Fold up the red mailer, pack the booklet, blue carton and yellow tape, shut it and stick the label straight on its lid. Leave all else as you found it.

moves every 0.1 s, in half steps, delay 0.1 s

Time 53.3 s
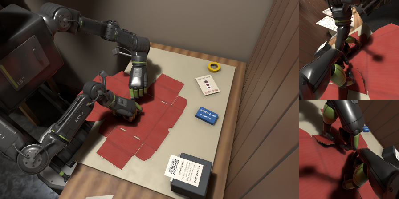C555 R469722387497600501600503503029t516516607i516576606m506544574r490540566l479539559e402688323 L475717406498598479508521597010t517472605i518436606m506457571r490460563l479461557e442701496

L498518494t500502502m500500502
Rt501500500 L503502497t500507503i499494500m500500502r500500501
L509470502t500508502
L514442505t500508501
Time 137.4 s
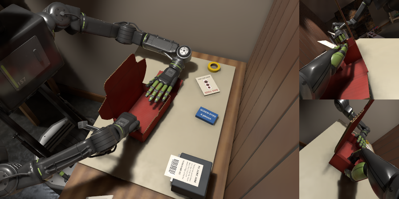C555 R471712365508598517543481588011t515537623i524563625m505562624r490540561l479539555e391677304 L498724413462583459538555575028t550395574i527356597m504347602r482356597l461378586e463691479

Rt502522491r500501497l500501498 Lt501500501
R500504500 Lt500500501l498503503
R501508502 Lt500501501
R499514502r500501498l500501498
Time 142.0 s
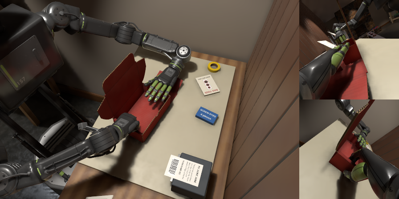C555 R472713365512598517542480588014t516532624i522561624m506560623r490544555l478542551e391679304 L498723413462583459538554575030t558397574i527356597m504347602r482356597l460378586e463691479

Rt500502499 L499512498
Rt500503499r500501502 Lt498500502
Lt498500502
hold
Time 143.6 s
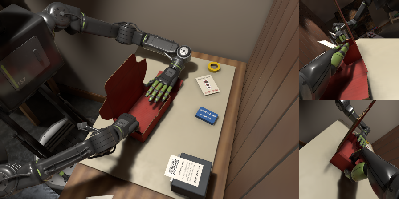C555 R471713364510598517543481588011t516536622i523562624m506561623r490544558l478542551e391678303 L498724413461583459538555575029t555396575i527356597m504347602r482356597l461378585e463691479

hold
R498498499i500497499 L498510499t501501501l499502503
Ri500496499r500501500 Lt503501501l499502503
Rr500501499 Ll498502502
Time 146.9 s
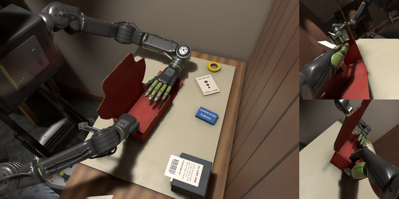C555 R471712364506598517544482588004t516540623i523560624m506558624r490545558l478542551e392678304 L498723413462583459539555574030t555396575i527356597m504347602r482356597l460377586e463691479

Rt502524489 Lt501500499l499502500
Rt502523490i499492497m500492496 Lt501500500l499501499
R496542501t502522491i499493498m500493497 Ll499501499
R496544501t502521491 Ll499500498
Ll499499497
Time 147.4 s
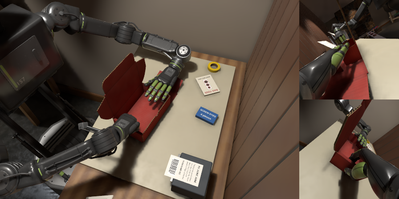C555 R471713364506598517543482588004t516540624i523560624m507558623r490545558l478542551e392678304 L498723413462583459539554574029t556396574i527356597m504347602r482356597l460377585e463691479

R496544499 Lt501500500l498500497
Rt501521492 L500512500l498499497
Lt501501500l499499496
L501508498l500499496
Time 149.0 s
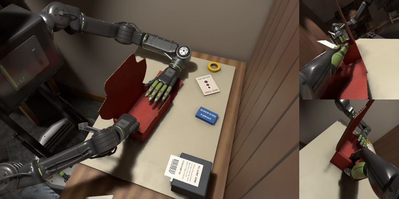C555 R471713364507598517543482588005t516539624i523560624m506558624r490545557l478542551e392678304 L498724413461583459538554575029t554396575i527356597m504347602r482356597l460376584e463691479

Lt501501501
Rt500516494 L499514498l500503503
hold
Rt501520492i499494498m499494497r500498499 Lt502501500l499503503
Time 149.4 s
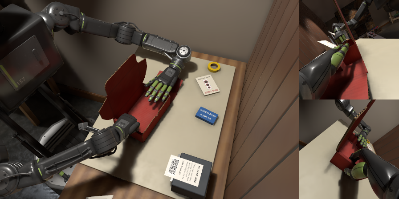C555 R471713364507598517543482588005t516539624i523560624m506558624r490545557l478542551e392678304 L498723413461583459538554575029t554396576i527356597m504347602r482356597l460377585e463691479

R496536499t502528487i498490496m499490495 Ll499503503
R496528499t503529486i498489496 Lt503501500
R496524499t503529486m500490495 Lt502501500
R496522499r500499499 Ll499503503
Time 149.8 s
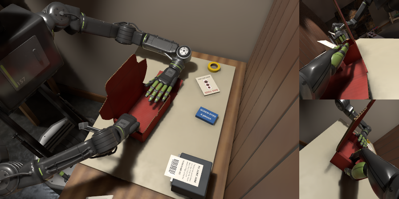C555 R471713364506598516543483588004t516540624i523559624m506558624r490545557l478542551e392678304 L498724413461583459538555575029t555396575i527356597m504347602r482356597l461378586e463691479

Lt502501501
Lt501500501l499503504
Lt501501501
Lt502501501l499502503
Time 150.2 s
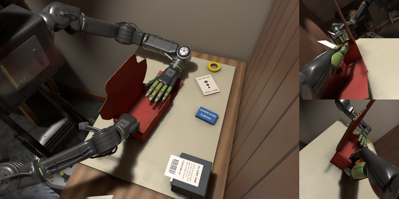C555 R471713364506598516543483588004t516540624i523559624m507558624r489545557l478542551e392678304 L498724413462583459538555575029t555396574i527356597m504347602r482356597l461378586e463691479

L502490499502500501500l499502503
L509456504505500505500l498502502
L519424509l499504504
L532412520503498503500t499499499l500499499
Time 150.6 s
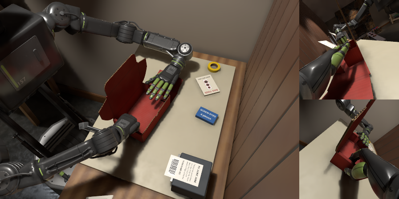C555 R471713364506598517543483588004t516540624i523559624m507558623r489545557l478542551e392678304 L500718414461583460538554575030t557397575i527356597m504347602r482356597l459380589e464690479

L543414530503498503500l501496496
L548418533
L543428528503500503500l500498497
L525456516t499500500l500500499
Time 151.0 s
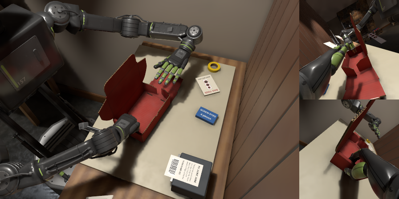C555 R471713364506598517544483588004t516540624i523559624m507558623r490545557l478542551e392678304 L509700420460583461536554576029t556396574i527356597m504347602r482356597l460378586e470681477

hold
L498498499l500501500
Ll500498497
Lt501500500
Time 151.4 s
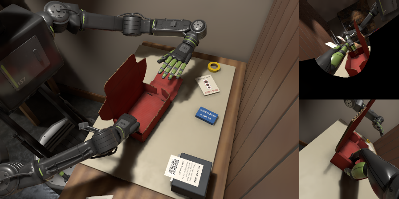C555 R471713364506598517543483588004t516540624i523559624m507558623r490545557l478542551e392678304 L511696422459583462536553577029t555396574i527356597m504347602r482356597l461381590e472677475

Lt513510506i500506506m500502503r500502503
Lt523536522i499513513m501514512r501526519l500507505
Lt511565540i498528523m502531520r505577517l506544515
Lt475586543i498528519m502536518r507598479l515574494
Lt445582528m501531510r506572450l516568465
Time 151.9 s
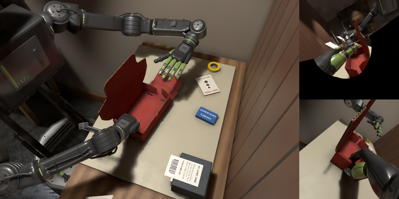C555 R471713364506598517544483588004t516540624i523559624m507558623r490545557l478542551e392678304 L511696422459583462536553577047t577428596i526370611m505362615r484389618l462393600e472677475

Lt450550511i499512505r503527453l506535457
Lt470527498l506508476
Lt490511497l504500494
L500500500499498498500t493495499i500506500m500508500l501500496
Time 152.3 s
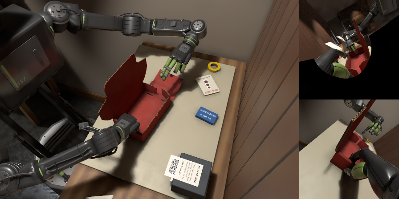C555 R471713364506598517544483588004t516540624i523559624m507558623r490545557l478542551e392678304 L511696422459583462536553577096t522506625i524397625m506393625r490460568l478461563e472677475

L504504509501490496500t495484501i500510500m500513500l501499497
L507508517500480494500t497484501m500513500
L508510521500476492500t499492500i500510499m500513500
L508510521500476492500t500495500i500504500m500511500e475506552
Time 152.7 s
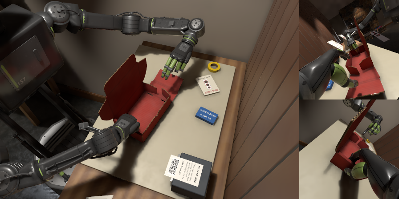C555 R471713364506598517543482588004t516540624i523559624m507558623r490545557l478542551e392678304 L512697423464584459531552580076t515497624i523407626m506405625r490460566l479461560e470678480

L508510521500478494500t500496500i500505500m500505500e474502548
L507512519500478494500t500497500i500501500m501500500e473502546
L507510519500478492500t500491500i500505500m500502500r500500498l500500499
L508510521500476492500t500499500i501500500m500501500r500500499
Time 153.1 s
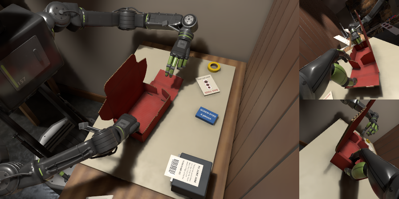C555 R471713364506598517544483588004t516540624i523559624m507558623r490545557l478542551e392678304 L514700427474585455521551584063t515492624i523413625m506414625r490460566l479461560e464679490

L507510519498476492500t500493500i500504500m500505500r500500499
L507512519500478492500t500503500i500501500m500501500r500500501l501500500
L507512519500478492500t500503500i500501500
L507510519500476492500i500499500
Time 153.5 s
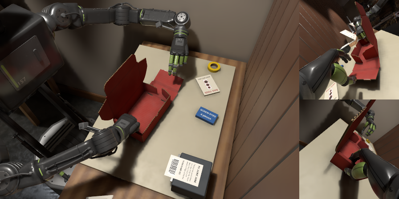C555 R471713364506598517544482588004t516540624i523559624m507558623r490545557l478542551e392678304 L517703432489587451508550586054t515486624i524417625m506417625r490460565l479461559e458679499

L507510519500476494500
L507510517500480494500
L504506509
R500500500500500500500 L500498500500500500500
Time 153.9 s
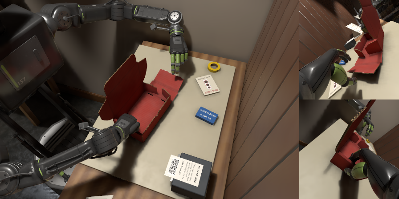C555 R471713364506598517544482588004t516540624i523559624m507558623r490544557l478542551e392678304 L518705435501587451497549587059t515490624i524416625m506416625r490460566l479461559e452678506

hold
R500500500
hold
hold
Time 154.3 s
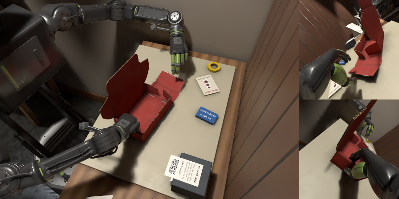C555 R471713364506598516543483589004t517541624i523560625m507559624r490544557l478542551e392678304 L519705436501587450496549587059t515490624i524416625m506416625r490460566l479461559e452678506

L503514489499500498500
L507530480499500496500
L503536481
L495530489
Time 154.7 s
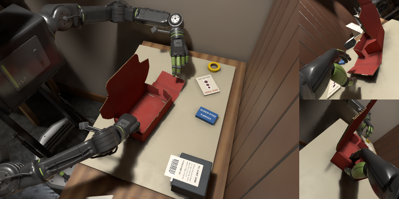C555 R471713364506598516543483588004t517541624i523561625m507559624r490544557l478542551e392678304 L520709434502587450497550587059t515490624i524416625m506416625r490460566l479461559e452681504

L488522487
L485516483
Rt502527487i498487495m499488494r500499499 L482508478500504500500
L480500472500510500500
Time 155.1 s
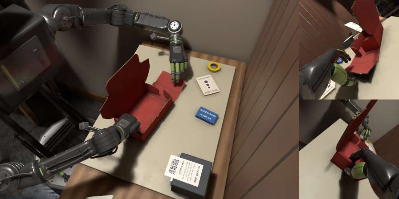C555 R471713364506598517543483588004t517541624i523561625m507559624r490544557l478542551e392678304 L518714431502587450497550587059t515490624i524416625m506416625r490460566l479461559e451684503

L478492471500512500500
L480486472500512500500
L481474476500512500500
L483462475500512500500
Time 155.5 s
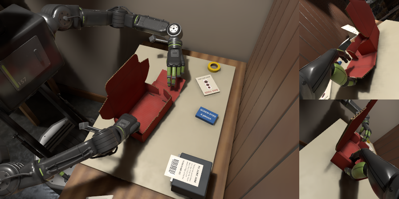C555 R471713364506598517543483588004t517541624i523561625m507559624r490544556l478542551e392678304 L514714425498587450504550587060t515491624i524416625m506416625r490460566l479461559e453685501

L483452475500510500500
L483446475500510500500e517482495
L480446470500514500500e520484489
L476450463500518500500t501499500e523492477
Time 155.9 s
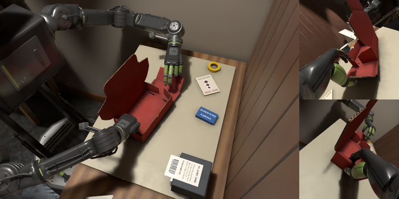C555 R471713364506598517544482588004t517541624i523560625m507558624r490543556l478542551e391678304 L511704420494587451511550586061t514492624i524416625m506416625r490460566l479461559e456682500

L471456454500520500500e525498469
L468462449500522500500t502494500e527502462
L464470443498524501500t503492501e528506455
L462478442498524501500t503490501
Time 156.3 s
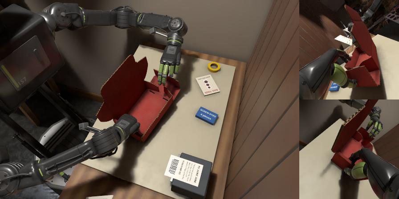C555 R471713364505598517544483588004t517540624i522560624m507558623r490543556l478542551e391678304 L506696413488587452522549584066t513497624i524416625m506416625r490460566l479461559e461681494

L465488447498518501500t503491500
L470494456t501496500
L481496476t499501500
Lt499503500
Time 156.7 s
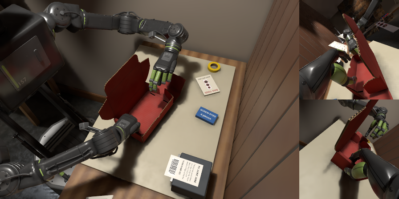C555 R471713364505598517544482588004t517541624i522560624m507558624r490543556l478542551e392678304 L498692400481587454534550580056t516487624i524416625m506416625r490460566l479461559e465683486

L498498499t499503500
hold
hold
Rt501528487m498489495
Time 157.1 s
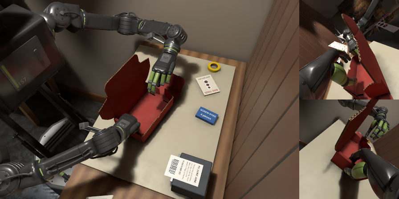C555 R471713364506598517544483588004t517541624i522560624m507558624r490543556l478542551e392678304 L498692399481587454534550580059t515490624i524416625m506416625r490460566l479461559e465683486

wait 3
L498498499
hold
hold
Rt500524488i499489496m500490495
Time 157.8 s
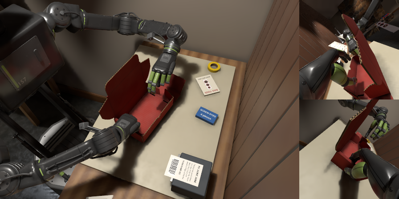C555 R471713364505598517544483588004t517541624i522561625m506558624r490543556l478542551e392678304 L498692399481587454534550580059t515490625i524416625m506416625r490460566l479461559e465683486

R498506501t499520491i500492497m500492496
R498512501t499517493i500493498m500494497
R498516499t498515494i500494498m500495498
R496520499t498513495i499495498 L498498499
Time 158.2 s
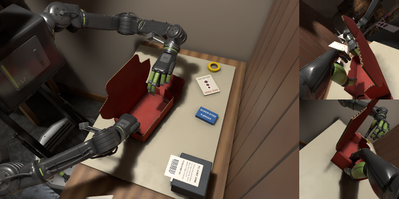C555 R471713364506598517543482588004t517540624i523561625m506559624r490543556l478542551e392678304 L498692399481587454534550580059t515490625i524416625m506416625r490460566l479461559e465683486

R496522499t498512495m500496498
Rt500513495i499496499m500497499
R496522499t500512496
Ri500497499
Rt499511496
Ri500497499
Rt500514495i500495499m499496499
R496524499t501523490i499491497m499492496r500499501l501500501
Rt502528486i498488496m499489495
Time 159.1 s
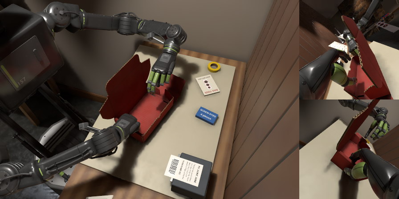C555 R471713364507598517543482588005t517540624i523561624m506559624r490544556l478542551e392678304 L497692399481587454534550580059t515490625i524416625m506416625r490460566l479461559e465683486

Rt502529486
R496526499t502528486r500499500
hold
hold
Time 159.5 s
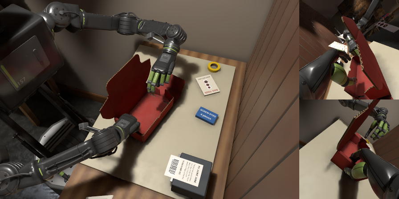C555 R472713364508598516543482589004t517541624i523561624m506558624r490544556l478542551e392678304 L497692399481587454534550580059t515490625i524416625m506416625r490460566l479461559e465683486

L509502504506502498500t500495500i500505500m500505500
L520506507509504496500
L525508508509506496500i500505500m500505500
L523508510511506495500t500496500i500505500m500505500
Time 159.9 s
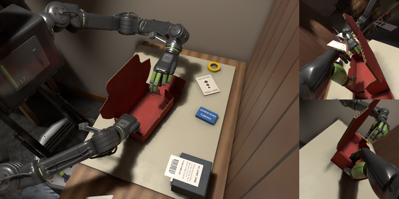C555 R472713364508598516543482589004t517541624i523561624m506558624r490544556l478542551e392678304 L500693401482589458537546581051t516486625i524420625m506420625r490460566l479461559e466682484

L523506510511504495500t499496500i500505500m500505500
L521506511511504495500t499496500i500505500m500505500
L523508510511506495500t500496500i500505500m500505500
L523508508511506495500t500496500i500505500m500505500
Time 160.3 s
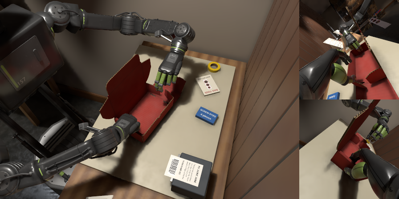C555 R472713364508598516543482589004t517541624i523561624m506558624r490544556l478542551e392678304 L505695403483592464541539582042t515483625i524425625m506426625r490460566l479461559e469680481

L523506508509504496500t500496500i500505500m500505500
L523508510511504493500t500495500i500505500m500505500
L521508511511506493500t500495500i500505500m500505500
L521508509511504495500t500495500i500505500m500505500
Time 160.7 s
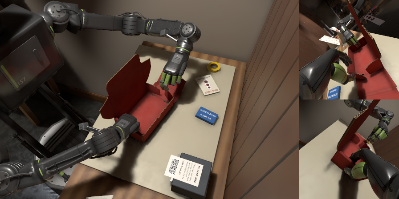C555 R472713364508598516543482589004t517541624i523561624m506558624r490544556l478542551e392678304 L511697406486595473546530584030t515477625i524432625m506433625r490460566l479461559e472677476

L519512508509504496500t500495500i500505500m500505500
L512518505505504497500t500495500i500505500m500505500
L507528502504502499500t500495500i500506500m500505500
L502532501t500495500i500506500m500505500
